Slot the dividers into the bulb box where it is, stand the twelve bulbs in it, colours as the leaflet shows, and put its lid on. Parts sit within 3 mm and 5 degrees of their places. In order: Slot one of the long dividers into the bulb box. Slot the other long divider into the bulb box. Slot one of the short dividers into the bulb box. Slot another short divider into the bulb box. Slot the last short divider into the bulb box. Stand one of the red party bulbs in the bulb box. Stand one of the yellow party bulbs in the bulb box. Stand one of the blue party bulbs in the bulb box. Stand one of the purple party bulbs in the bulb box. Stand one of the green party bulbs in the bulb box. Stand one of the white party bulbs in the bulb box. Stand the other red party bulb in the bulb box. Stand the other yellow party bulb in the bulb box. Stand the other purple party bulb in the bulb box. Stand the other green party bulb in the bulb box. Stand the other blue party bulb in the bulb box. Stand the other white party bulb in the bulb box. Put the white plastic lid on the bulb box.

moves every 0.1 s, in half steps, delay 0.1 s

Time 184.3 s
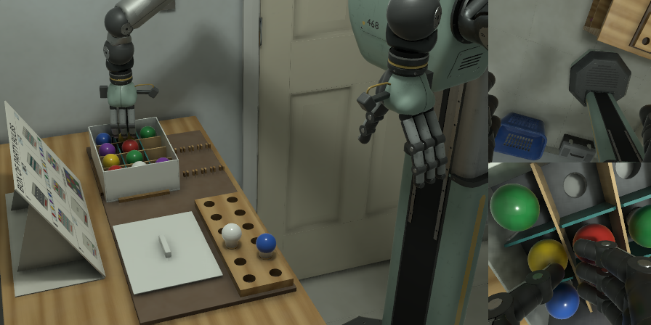C531 R425727673500600500507500400010t500486645i523513646m500513647r477513646e485614694 L564642496500600500445500584126t500576645i523426647m500426647r477426647e636563479

R502496506
R501498509t500499501
R499498510
R501498509
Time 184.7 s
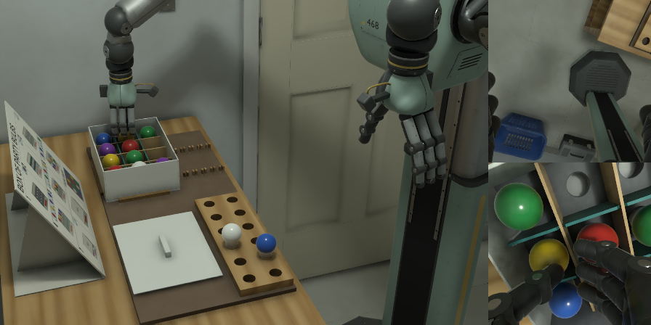C531 R425727674500600500507500400009t500486645i523513646m500513647r477513646e485614694 L564642496500600500445500584126t500576645i523426647m500426647r477426647e636563479

R501500509
hold
R501500502
R503490501
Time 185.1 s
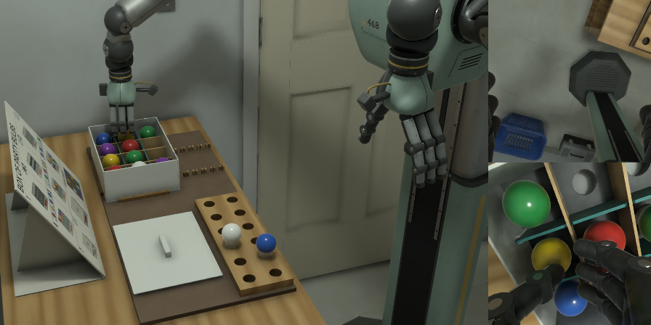C531 R425726676500600500507500400009t500486645i523513646m500513647r477513646e485614695 L564642496500600500445500584126t500576645i523426647m500426647r477426647e636563479

R503474501
R502466499t500499500
R503468498
R503478501
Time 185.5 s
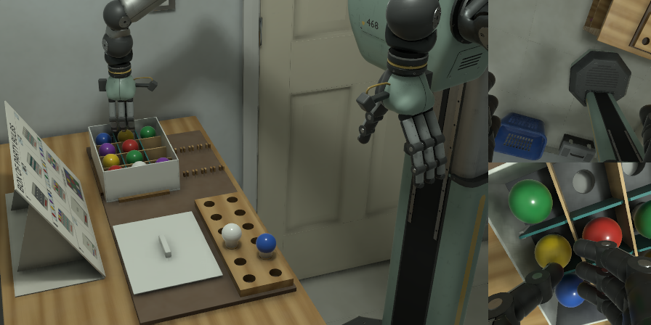C531 R424722676500600500507500400010t500485645i523513646m500513647r477513646e486611697 L564642496500600500445500584126t500576645i523426647m500426647r477426647e636563479

hold
Rt500501499
Rt500501500
R503498498t500499500i500501500m500501500r500501500
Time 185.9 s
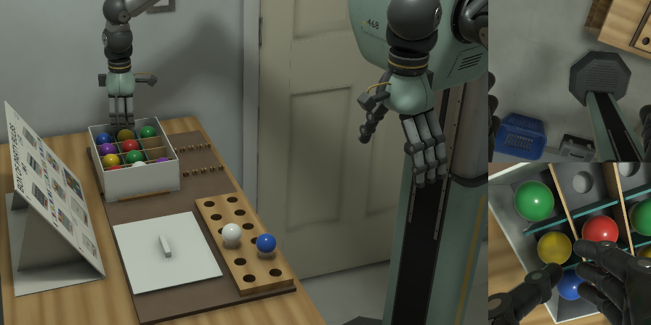C531 R424720676500600500507500400010t500485645i523513646m500513647r477513646e486611697 L564642496500600500445500584126t500576645i523426647m500426647r477426647e636563479

R513496487500502500500t500495500i500505500m500504500r500504500
R527496471500504500500t500492500i500508500m500508500r500508500
R544496450498506501500t500490500i500511500m500510500r500510500
R556498433498508501500t500488500i500511500m500512500r500511500
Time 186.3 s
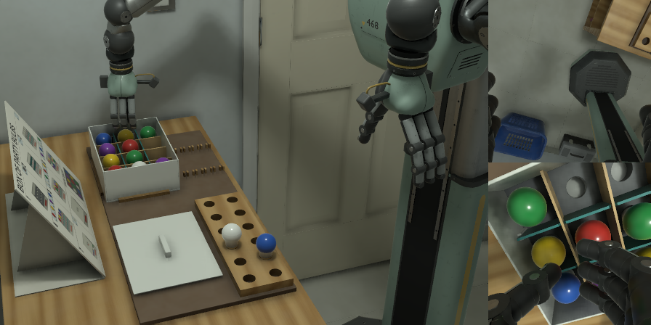C531 R427720673500600500506500400017t500482645i523517646m500517647r477517646e487611698 L564642496500600500445500584126t500576645i523426647m500426647r477426647e636563479

R565498420499510498500t500488500i500511500m500511500r500511500
R567498416499510498500e493498493
R568498418499510498500t500495500e492492488
R570498417500510500500
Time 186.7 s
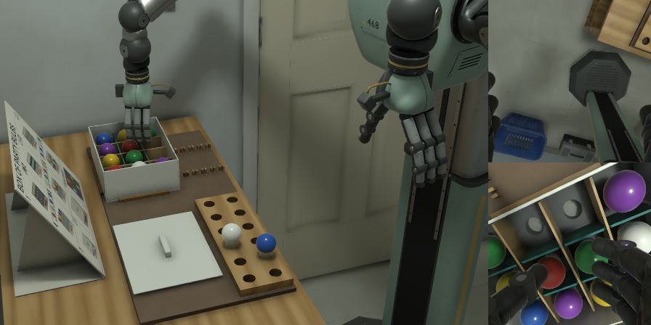C531 R442720655500600500498500400043t500469645i523530646m500530647r477530646e488610699 L564642496500600500445500584126t500576645i523426647m500426647r477426647e636563479

R569498415500510500500
R568498418499510498500
R569496415499510498500
R570498417499510498500
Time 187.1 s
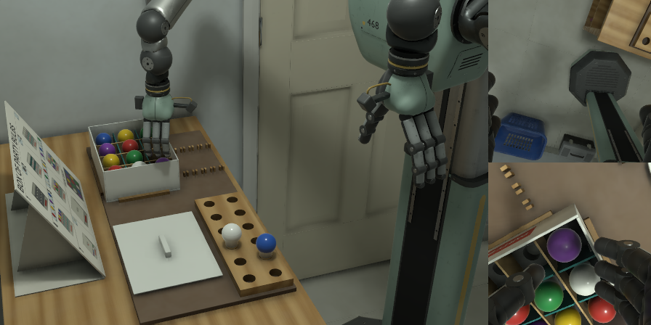C531 R455719639500600500491500400045t500468645i523531646m500531647r477531646e486611696 L564642496500600500445500584126t500576645i523426647m500426647r477426647e636563479

R568498418499510498500e474506445
R571498414499510498500e473504439
R570498417500510500500e473504432
R570498417500510500500
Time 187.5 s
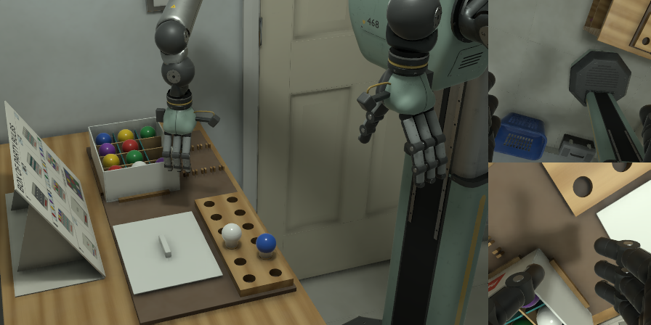C531 R469719621500600500484500401045t500467645i523531646m500531647r477531646e480612685 L564642496500600500445500584126t500576645i523426647m500426647r477426647e636562479

R568498418499510498500
R569500419499510498500
R568498418500510500500e485512410
R570498417500510500500e489512402
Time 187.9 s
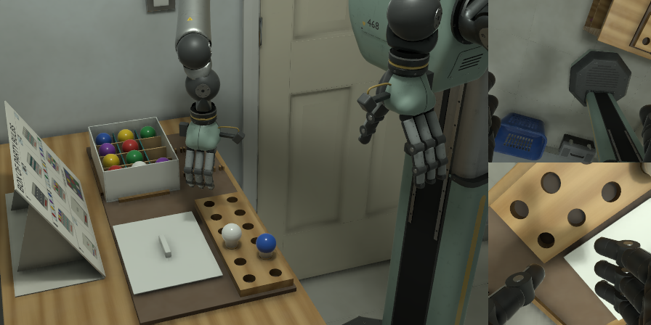C531 R484719603500600500476500403045t500467645i523531646m500531647r477531646e476615669 L564642496500600500445500584126t500576645i523426647m500426647r477426647e636563479

R569498415500508500500e495514401
R568498418499508498500e503516401
R569498419499510498500e509514399
R569498419500510500500e514514400
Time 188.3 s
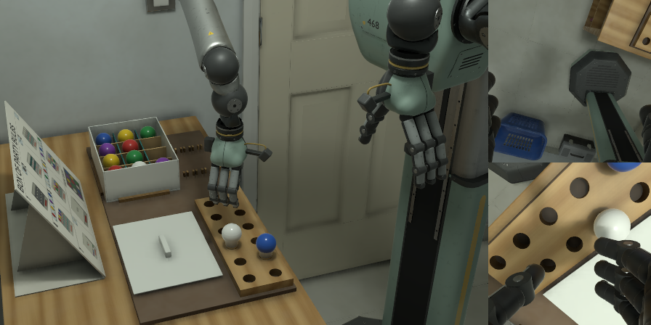C531 R501719582500600500469500405045t500467645i523531646m500531647r477531646e475618642 L565643496500600500445500584126t500576645i523426647m500426647r477426647e636563479

R566500422500510500500e521516403
R560504428500510500500e525498406
R548512445e525492420
R529516467498504501500e517502453
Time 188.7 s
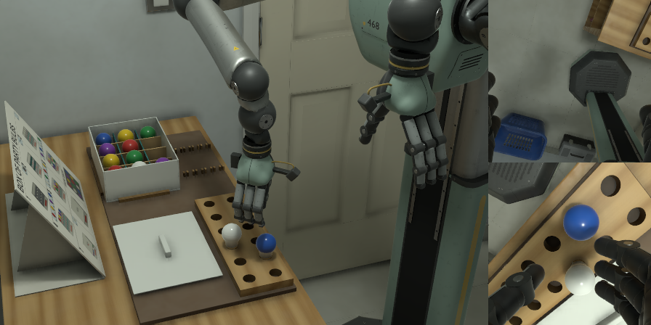C531 R513720567500600500462500407045t500467645i523531646m500531647r477531646e479619625 L565642495500600500445500584126t500576645i523426647m500426647r477426647e636563479

R513512487
R503504498
hold
hold
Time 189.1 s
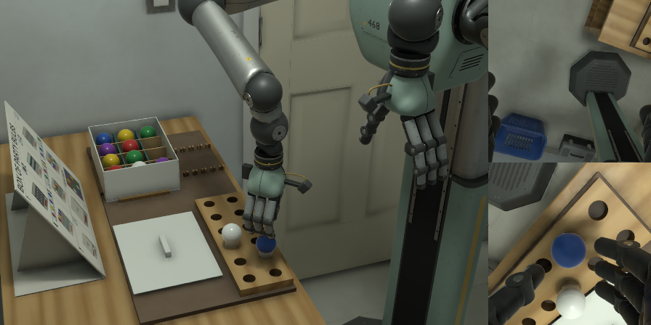C531 R517722562500600500460500408045t500467645i523531646m500531647r477531646e482620619 L565642495500600500445500584126t500576645i523426647m500426647r477426647e636562479

hold
hold
R500500504
R499500506
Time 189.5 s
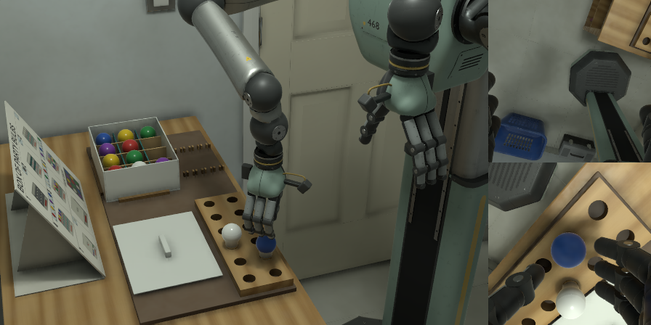C531 R517722562500600500461500408045t500467645i523531646m500531647r477531646e482620619 L565642495500600500445500584126t500576645i523426647m500426647r477426647e636563479

hold
hold
hold
R500514504
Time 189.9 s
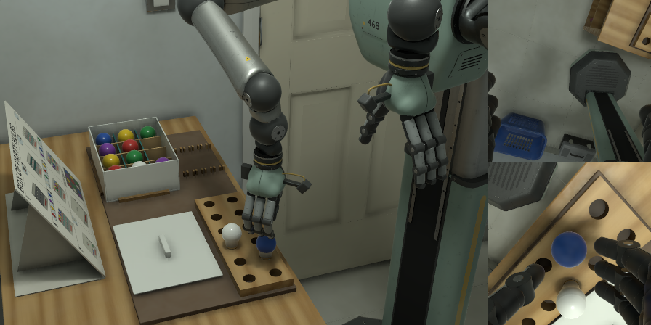C531 R517722562500600500461500408045t500467645i523531646m500531647r477531646e481620619 L565642496500600500445500584126t500576645i523426647m500426647r477426647e636563479

R499530506
R499538506
R499536503
R500530504
